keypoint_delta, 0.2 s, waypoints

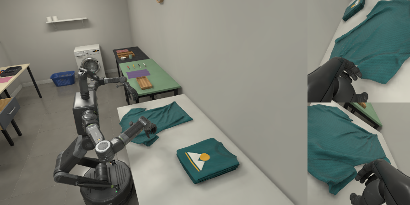R -98 899 1080, 5 100 2, 22 -3 97, 32, tips 16 25 124, 21 71 125, 4 72 125, -13 71 122, -28 74 109. L -289 906 1678, 6 100 2, -74 3 67, 37, tips 15 -21 125, 21 -73 125, 4 -74 125, -13 -74 122, -28 -76 109. Base. Camera 1817, -4 50 87, 100 7 0

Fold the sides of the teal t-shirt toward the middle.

R491520501502499509488500489t500512497i500493499m500496499r500500500l500499500 L495520480496499506492500490t500501500i500500500m500500500r500500500l500500500 B500500500
